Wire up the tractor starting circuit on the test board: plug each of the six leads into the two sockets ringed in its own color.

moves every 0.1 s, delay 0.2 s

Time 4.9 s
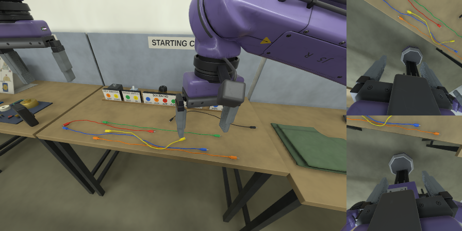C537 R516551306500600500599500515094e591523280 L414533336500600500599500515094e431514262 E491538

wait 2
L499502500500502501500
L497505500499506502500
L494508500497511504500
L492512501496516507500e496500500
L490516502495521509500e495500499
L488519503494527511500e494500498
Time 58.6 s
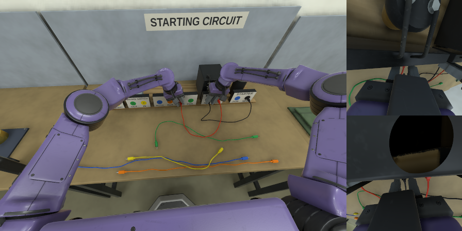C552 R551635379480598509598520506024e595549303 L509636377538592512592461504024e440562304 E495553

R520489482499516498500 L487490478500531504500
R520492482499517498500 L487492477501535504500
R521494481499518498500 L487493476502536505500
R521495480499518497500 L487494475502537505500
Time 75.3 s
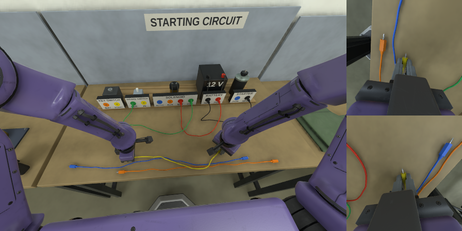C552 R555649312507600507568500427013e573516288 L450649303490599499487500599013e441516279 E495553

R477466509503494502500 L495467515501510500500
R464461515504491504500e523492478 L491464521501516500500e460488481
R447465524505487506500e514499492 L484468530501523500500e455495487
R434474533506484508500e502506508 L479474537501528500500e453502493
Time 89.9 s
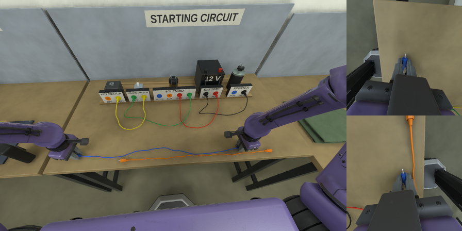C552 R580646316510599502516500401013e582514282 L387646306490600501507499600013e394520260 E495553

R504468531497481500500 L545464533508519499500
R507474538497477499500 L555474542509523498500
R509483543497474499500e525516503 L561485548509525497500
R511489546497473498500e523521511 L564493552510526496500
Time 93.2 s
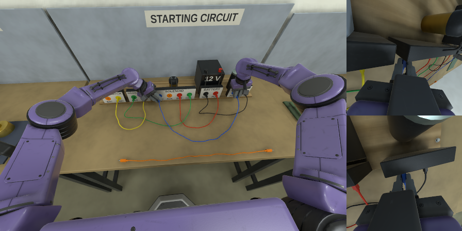C552 R594637395519598512598481507013e588556309 L478637386555582513582443506013e419572303 E495553

R499500515 L498500516
R499500517503500500500 L498500517502498500500
R499500518503500500500 L498501519503498500500
R499500518 L498501518
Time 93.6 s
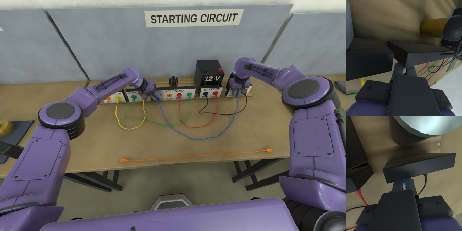C552 R594637398518598512598481507013e585560312 L478637390555582514582444506013e423574306 E495553

R500500512 L499500514
R500500505501500500500 L499500507501499499500
R500499498500501500500 L499500500500500499500
R500499497 L499500498
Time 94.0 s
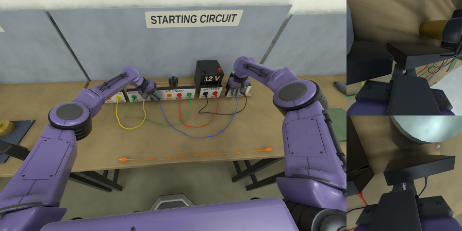C552 R594637400518598512598481507013e583562314 L478637392555582514583444505013e425575307 E495553

R500499497
R500499498500500500500
hold
hold
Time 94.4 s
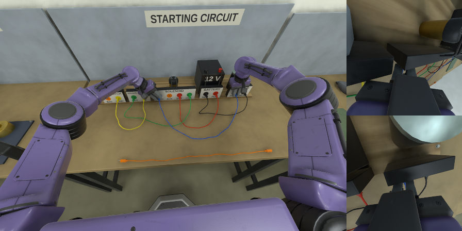C552 R594637397519598512598480507013e585558310 L478637389556582514582443505013e422573304 E495553

hold
R500499498499500500511 L499500499499500500511
hold
hold
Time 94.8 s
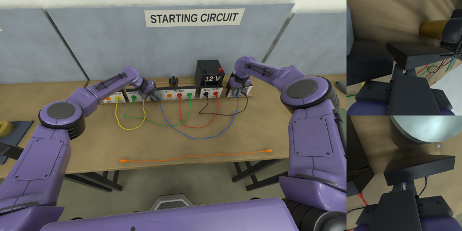C552 R594637397519598512598481507013e585558310 L478637389556582514582443505015e421573304 E495553

hold
R500496497500501500500 L497496497500499501500
R499487490500502500500 L491489491500497501500e476486494
R501479477500507500500 L483482480500493503500e458472487
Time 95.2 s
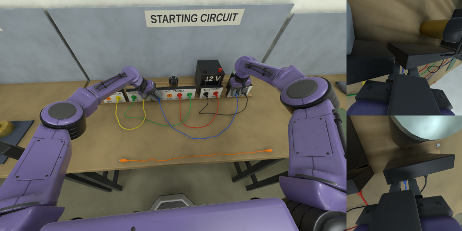C552 R594637397519598511598481507024e585558311 L478637389556582513582443506024e422573304 E495553

R504477461500513501500e528461474 L477479465500487505500
R507480447500521503500e534459466 L474480451499480508500
R511487437501528504500e536461461 L473486440497474510500
R514492433501532505500e533463458 L474491433496470511500
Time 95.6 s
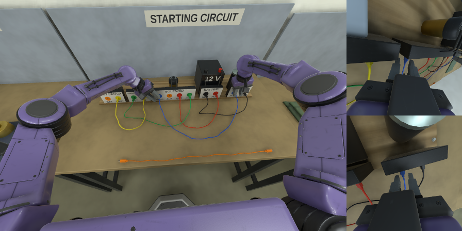C552 R595632390519598510598481499024e593548304 L473633383551584518583446513024e407562298 E495553

R515497432501535505500e530468457 L474494430494467512500
R516499432501536505500e527472456 L472497429493466512500
R515502432501537505500e525476456 L471499428491465512500
R516504432501536504500e521478455 L470503428490464511500
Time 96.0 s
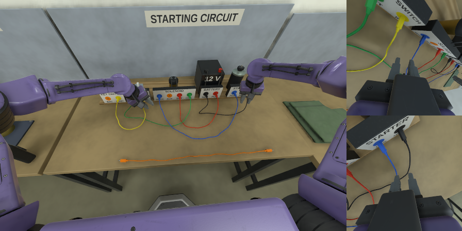C552 R599629370517598506593486466024e603536290 L465629363533590529580457541024e402538287 E495553

R515507432501536504500e517479456 L470506428490464511500
R515510432502536504500e513480457 L469510428489464510500
R515513433502537503500e507479459 L470513428488464509500
R515515434503537503500e494473467 L471515428487464508500
